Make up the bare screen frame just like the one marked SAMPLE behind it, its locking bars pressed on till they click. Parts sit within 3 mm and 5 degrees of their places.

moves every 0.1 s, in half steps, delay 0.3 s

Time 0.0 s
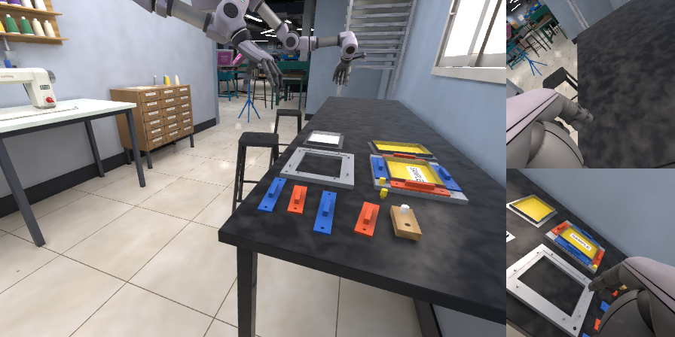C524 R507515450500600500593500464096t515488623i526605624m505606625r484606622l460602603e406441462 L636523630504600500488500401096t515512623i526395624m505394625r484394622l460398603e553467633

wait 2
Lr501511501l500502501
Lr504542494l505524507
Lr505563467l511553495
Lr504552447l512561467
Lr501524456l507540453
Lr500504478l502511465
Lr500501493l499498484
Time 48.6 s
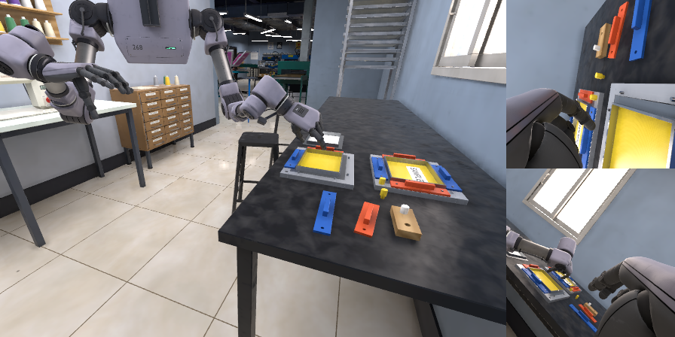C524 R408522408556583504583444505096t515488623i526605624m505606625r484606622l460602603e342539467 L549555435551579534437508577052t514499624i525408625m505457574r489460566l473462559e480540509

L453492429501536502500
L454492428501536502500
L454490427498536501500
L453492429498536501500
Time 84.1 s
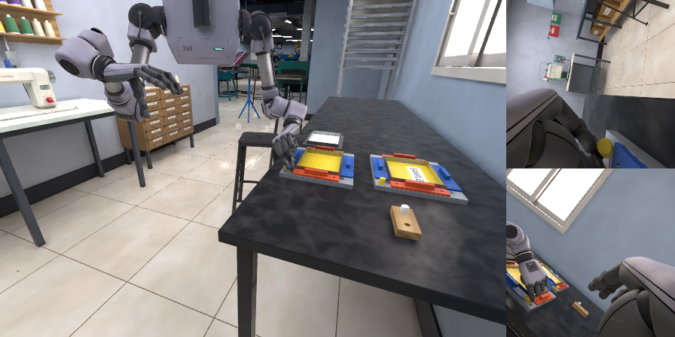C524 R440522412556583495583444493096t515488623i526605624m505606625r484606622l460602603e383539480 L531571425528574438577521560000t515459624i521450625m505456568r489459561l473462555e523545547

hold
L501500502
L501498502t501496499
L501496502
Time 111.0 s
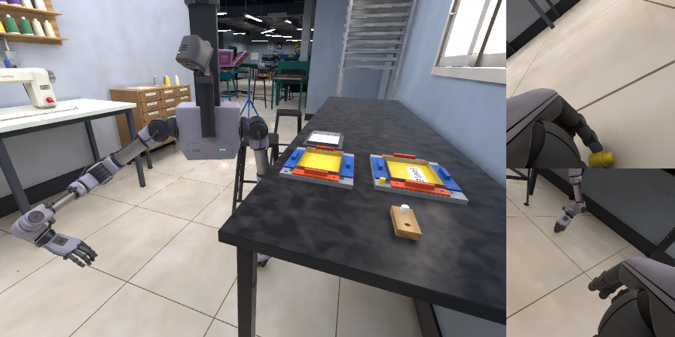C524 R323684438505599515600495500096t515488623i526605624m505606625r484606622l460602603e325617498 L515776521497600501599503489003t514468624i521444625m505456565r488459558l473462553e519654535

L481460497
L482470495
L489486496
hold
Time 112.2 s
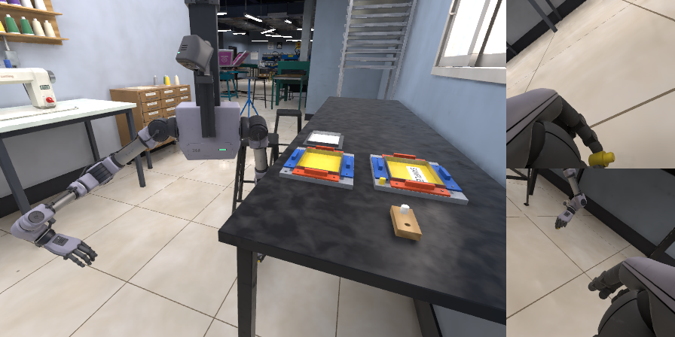C524 R323684438505599515600495500096t515488623i526605624m505606625r484606622l460602603e325617498 L511765520497600501599503488004t514468624i521444625m505455562r488458556l472460551e515652554

L444444492502508499500
L457454493502506499500t505486496i499514494r500499500
L469468494502504499500
L483484497
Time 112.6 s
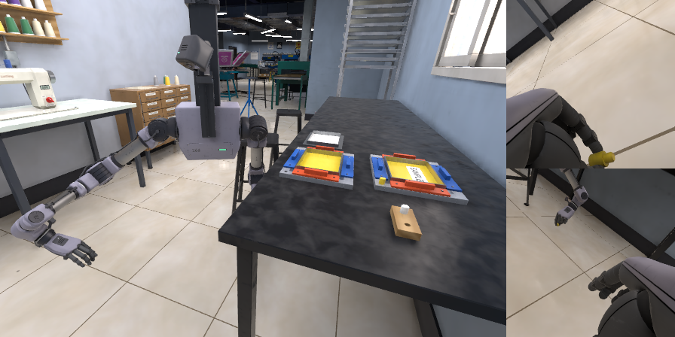C524 R323684438505599515600495500096t515488623i526605624m505606625r484606622l460602603e326617498 L499753519498600503598502482004t514468624i521444625m505455562r488458556l472460551e505649563

hold
hold
hold
hold
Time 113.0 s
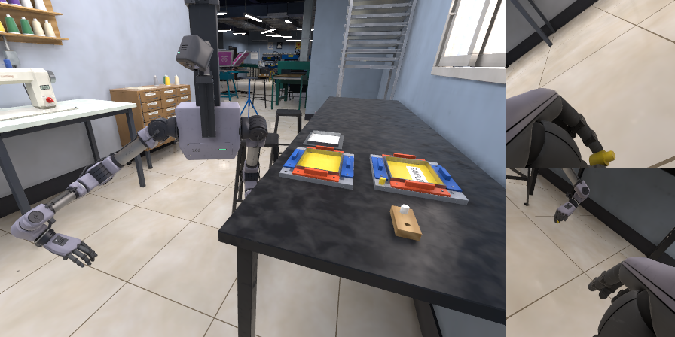C524 R323684438505599515600495500096t515488623i526605624m505606625r484606622l460602603e326617498 L491746517499600504598502479004t516469624i521444625m505455562r488457556l472460551e497648566

hold
R500496500 L500496500
R500490500e500490500 L500490500e500492500
R500484500e502484499 L501484502e499482498
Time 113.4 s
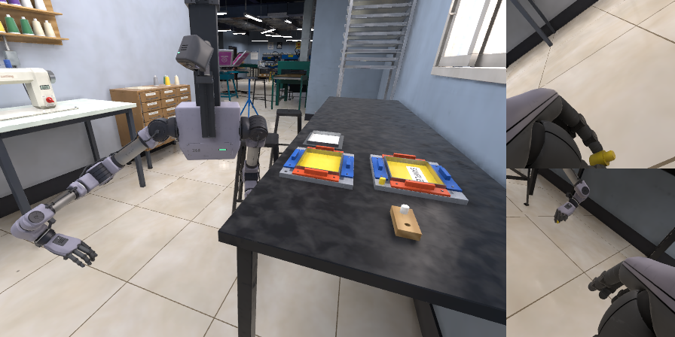C524 R323684438505599515600495500096t515488623i526605624m505606625r484606622l460602603e325617498 L492745517499600504598502479004t516469624i521444625m505455562r488457556l472460551e497648566

R500478500e502476499 L500478500e500476496
R500472500e502472499 L499472498e501472497
R500464500e500464500 L500464500e499466498
R500458500e500460500 L500460500e500460500
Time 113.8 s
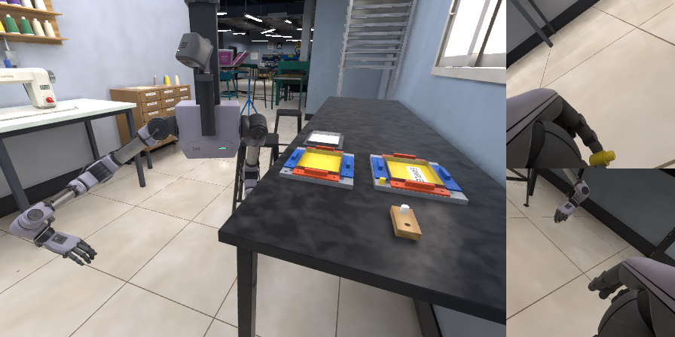C524 R323682438505599515600495500096t515488623i526605624m505606625r484606622l460602603e325615498 L491743518499600504598502479004t516469624i521444625m505455562r488457556l472460551e497646566

R500454500e498456501 L500454500e500458500
R500450500e495452502 L500448500e497456503
R500450500e495452502 L500448500e498456505
R500454500e498456501 L500454500e500458500
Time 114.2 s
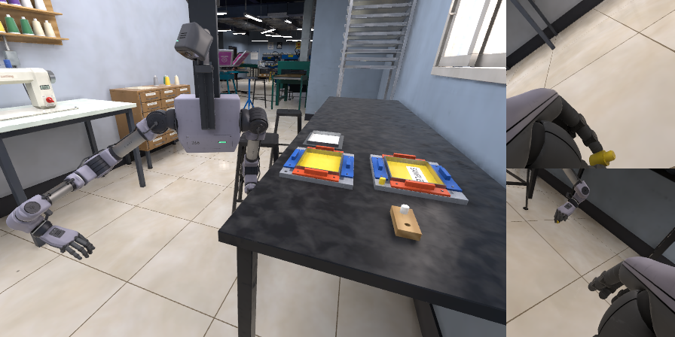C524 R323674438505599515600495500096t515488623i526605624m505606625r484606622l460602603e325607498 L492736517499600504598502479004t516469624i521444625m505455562r488457556l472460551e497638566

R500460500e500460500 L500462500e501460497
R500460500e500460500 L500462500e499460498
R500458500e500458500 L500458500t502486496e500458500
R498458501e500458500 L500456500e500458500
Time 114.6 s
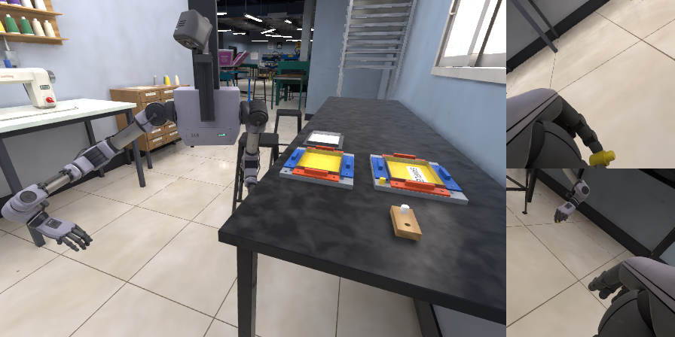C524 R323663438505599515600495500096t515488623i526605624m505606625r484606622l460602603e324597499 L491724517499600504598502479004t516469624i521444625m505455562r488457556l472460551e497629567

R498460501e500458500 L500460500e499458498
R500460500e500458500 L500460500e499460498
R502458499e500458500 L500458500e499458498
R500456500e500456500 L500456500e500458500
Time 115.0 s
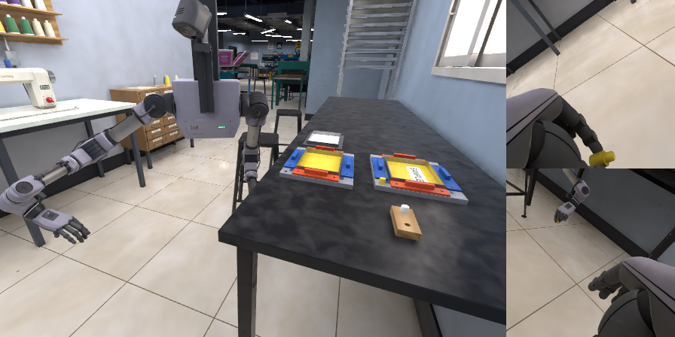C524 R323654438505599515600495500096t515488623i526605624m505606625r484606622l460602603e324588498 L492715517499600504598502479004t515469624i521444625m505455562r488457556l472460551e497620567

R500458500e500458500 L500458500e499458498
R500460500e500460500 L500460500e499458498
R500462500e502460499 L500460500e499460498
R500458500e498458501 L500456500e500458500
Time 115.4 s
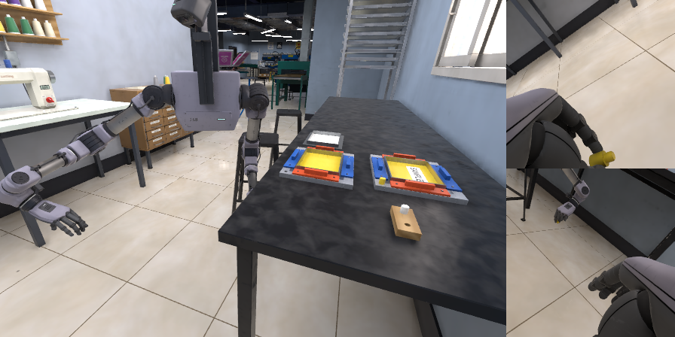C524 R323645438505599515600495500096t515488623i526605624m505606625r484606622l460602603e324579498 L492706517499600504598502479004t515469624i521444625m505455562r488457556l472460551e497611567

R500456500e498458501 L500458500e500458500
R500456500e500456500 L501458502e499458498
R500460500e502460499 L500462500e501460497
R500460500e502458499 L500460500e499458498
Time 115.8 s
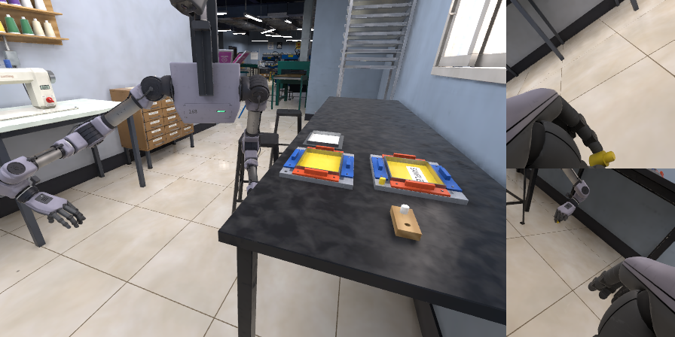C524 R323636438505599515600495500096t515488623i526605624m505606625r484606622l460602603e325571498 L492697517499600504598502479004t515469624i521444625m505455562r488457556l472460551e497602567

R500458500e500458500 L500456500e499458498
R500458500e500458500 L500456500e500458500
R500456500e498456501 L500456500e500458500
R500458500e500458500 L500458500e499458498
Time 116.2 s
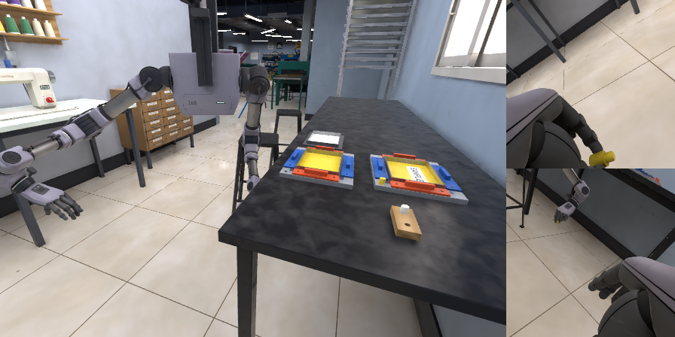C524 R323627438505599515600495500096t515488623i526605624m505606625r484606622l460602603e325562498 L492689517499600504598502479004t515469624i521444625m505455562r488457556l472460551e497593567

R500458500e500458500 L500458500e499458498
R500456500e498456501 L500456500e500458500
R500458500e500458500 L500460500e499460498
R500458500e500458500 L500460500e499458498
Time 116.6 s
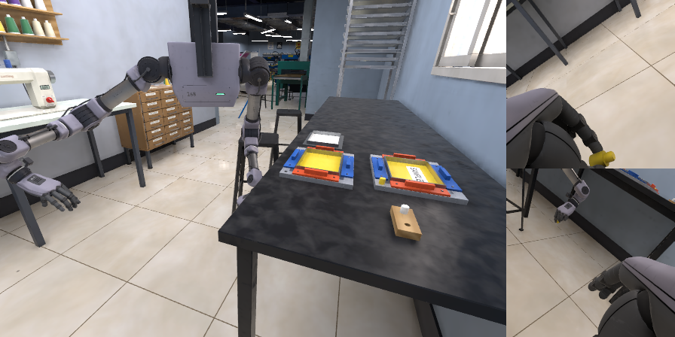C524 R323618438505599515600495500096t515488623i526605624m505606625r484606622l460602603e325552498 L491679517499600504598502479004t515469624i521444625m505455562r488457556l472460551e497584567

R500460500e500460500 L500460500e499460498
R500460500e500460500 L500458500e500460500
R500460500e500460500 L500460500e499460498
R500460500e500458500 L500458500e499458498
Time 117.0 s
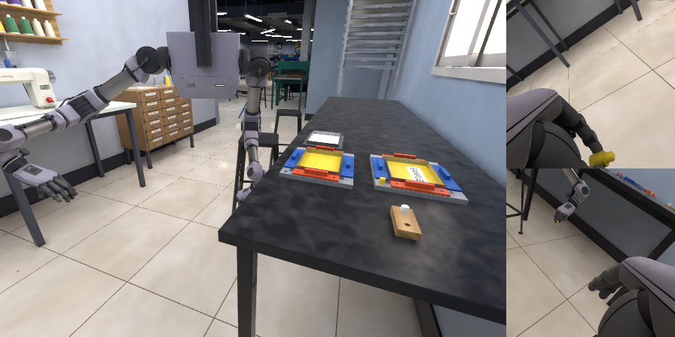C524 R323610438505599515600495500096t515488623i526605624m505606625r484606622l460602603e325543498 L491672517499600504598502479004t515469624i521444625m505455562r488457556l472460551e497575567

R500460500e500460500 L500460500e499458498
R500458500e500458500 L500458500e500458500
R500458500e500458500 L500458500e499458498
R500456500e500456500 L500456500e500458500
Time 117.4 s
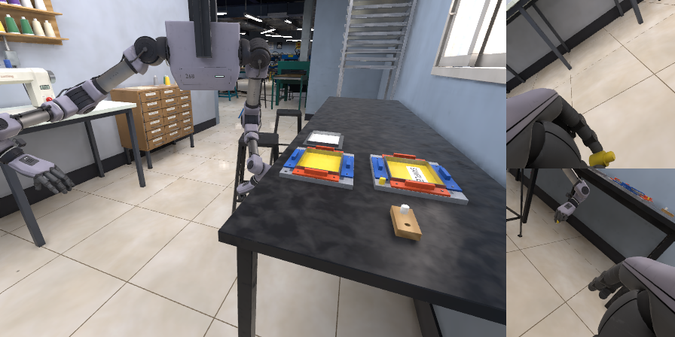C524 R323600438505599515600495500096t515488623i526605624m505606625r484606622l460602603e325535498 L491662517499600504598502479004t515469624i521444625m505455562r488457556l472460551e497566567

R500458500e500458500 L500458500e499458498
R500464500e502462499 L500464500e501460497
R500470500e505466498 L500468500e501462493
R500474500e505472498 L500474500e501468493
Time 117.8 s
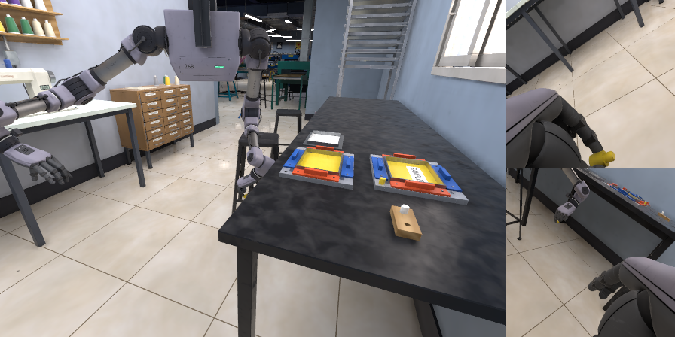C524 R323591438505599515600495500096t515488623i526605624m505606625r484606622l460602603e325525498 L491653517499600504598502479004t515469624i521444625m505455562r488457556l472460551e497557567

R500482500e504480498 L500482500e500478496
R500490500e500490500 L500490500e500490500
L501494502
hold
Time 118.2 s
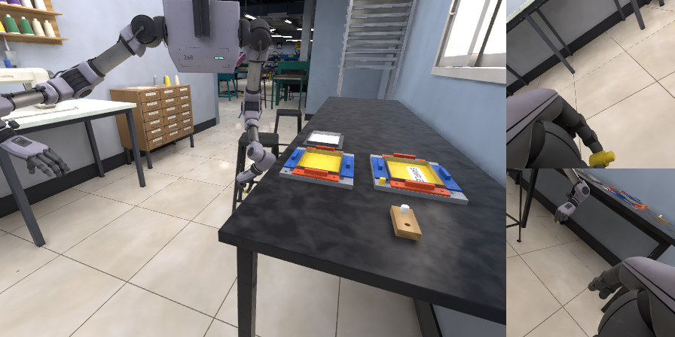C524 R323585438505599515600495500096t515488623i526605624m505606625r484606622l460602603e325518498 L491646517499600504598502479004t515469624i521444625m505455562r488457556l472460551e497549566

R500498500
hold
hold
R513500494498500496500 L502486514500492500500
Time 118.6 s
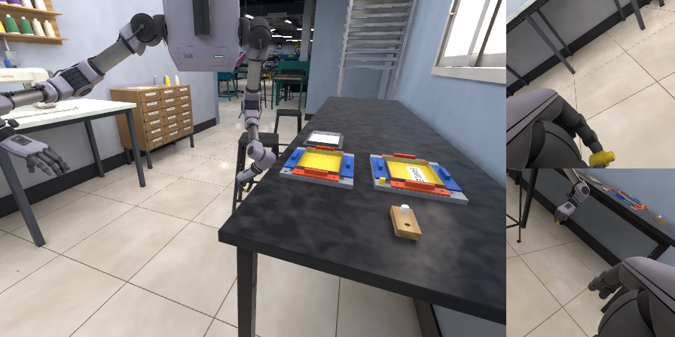C524 R323584438505599515600495500096t515488623i526605624m505606625r484606622l460602603e326517498 L491646518499600504598502479004t515469624i521444625m505455562r488457556l472460551e497548566

R528502485498500495500 L505472531499482503500
R543504478497502493500 L507454545500472504500
R552502474495502489500 L505438546500466509500
R557500470495500489500 L496422535499464513500
R556500468495500489500 L488410521499464518500
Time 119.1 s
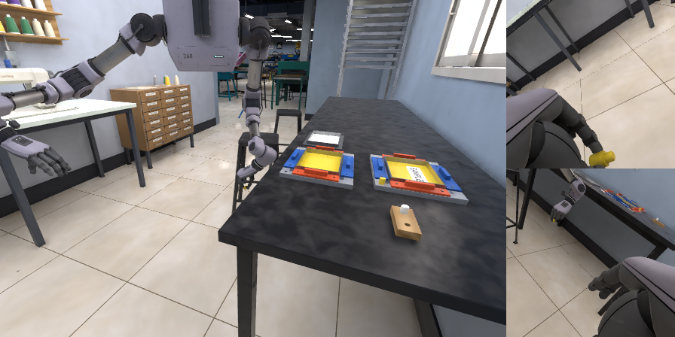C524 R327585435508599514600492499096t515488623i526605624m505606625r484606622l460602603e326518497 L492642522498600504599503488004t515469624i521444625m505455562r488457556l472460551e498546571

R556500468495502489500 L479404498501466522500
R556498468495502489500 L472402482502470523500
R556496468495502489500 L466400465502474528500
R556496468495502489500 L467406451502478528500
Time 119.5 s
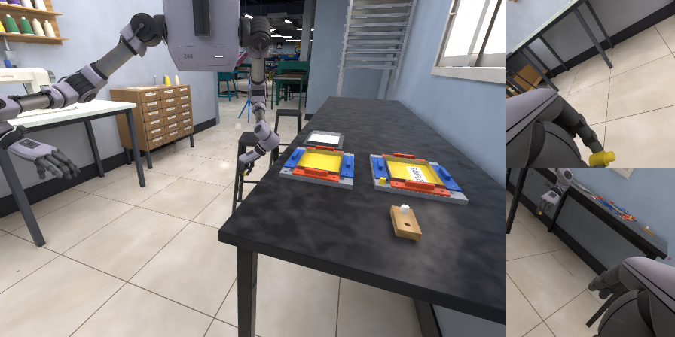C524 R339585429516598510599484499096t515488623i526605624m505606625r484606622l460602603e331522495 L490624528487599502598512514004t515469624i521444625m505455562r488457556l472460551e506534589

R557494470495502489500 L471412436502482528500
R557494470495502489500 L473420426501486526500
R557494472498502490500 L477430416502490523500
R557492472498502490500 L482438407500494520500
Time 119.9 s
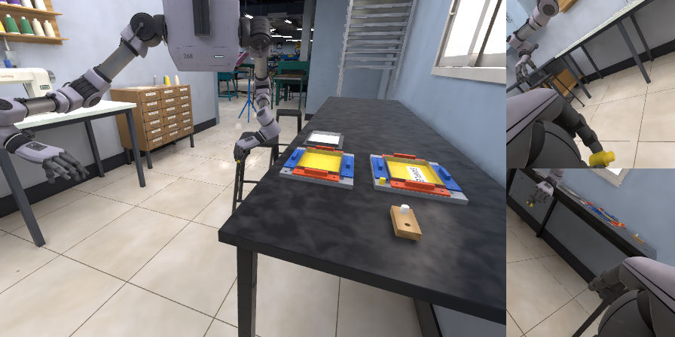C524 R351584423524597507597476498096t515488623i526605624m505606625r484606622l460602603e335526492 L483603520469595499590530531004t515469624i521444625m505455562r488457556l472460551e512527595

R556490473497502488500 L492448400499496513500
R557492472497502488500 L498454393498496510500
R557492472497502488500 L502460394t504485496
R558490474497502488500 L508464391499498503500
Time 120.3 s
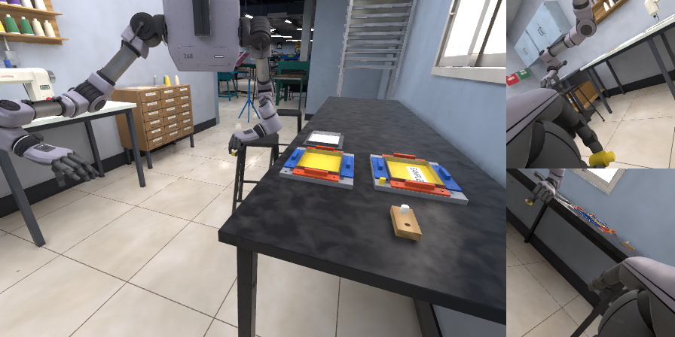C524 R362583417530595505595470498096t515488623i526605624m505606625r484606622l460602603e341530489 L479590504456590498583541537004t515469624i521444625m505455562r488457556l472460551e516534588

R556488474500502489500 L511466389498496501500
R556488474500502489500 L514468390499496498500
R559488475500502489500 L518468393499494494500
R559488475500502489500 L518466395499494494500
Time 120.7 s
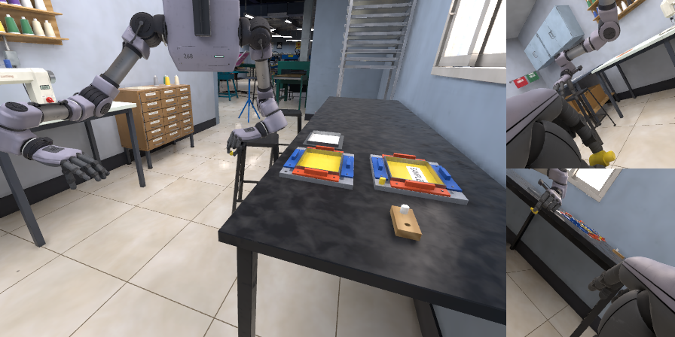C524 R377581411539592502592461497096t515488623i526605624m505606625r484606622l460602603e347533486 L480580478452588496580546538004t515469624i521444625m505455562r488457556l472460551e517546570

R557486476500502489500 L520464394499492494500
R559484475500502489500 L522460393500490491500
R559484475500502489500 L523456395502488490500
R558484478500502489500 L524454397503486492500
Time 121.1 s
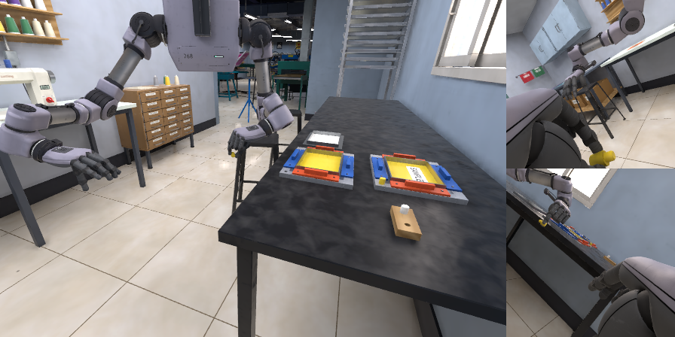C524 R389578406546589502589454496096t515488623i526605624m505606625r484606622l460602603e354536482 L483573456455589494580543541004t515469624i521444625m505455562r488457556l472460551e517553548

R559486480501502488500 L525452401505484491500
R559484480501502488500 L526450403506482489500
R558482478501502488500 L528446402506480489500
R558482478502502490500 L527444404507476490500
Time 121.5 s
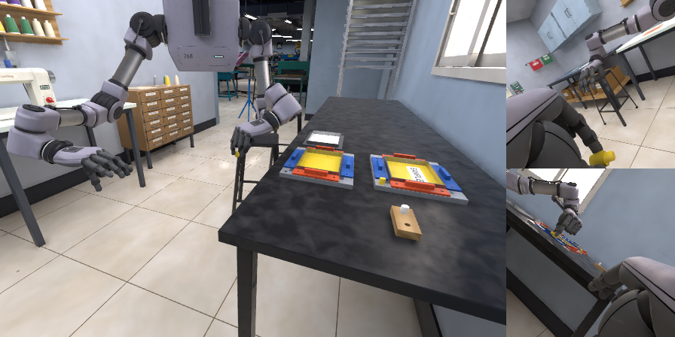C524 R402574401553585501585447494096t515488623i526605624m505606625r484606622l460602603e362538478 L489564433461592492579537549004t515469624i521444625m505455562r488457556l472460551e516554525

R562482481502502490500 L531442405509472491500
R560482482502502490500 L533442408511468491500
R558482483502502490500 L534448421511466491500
R558480483502502490500 L535452427512464492500
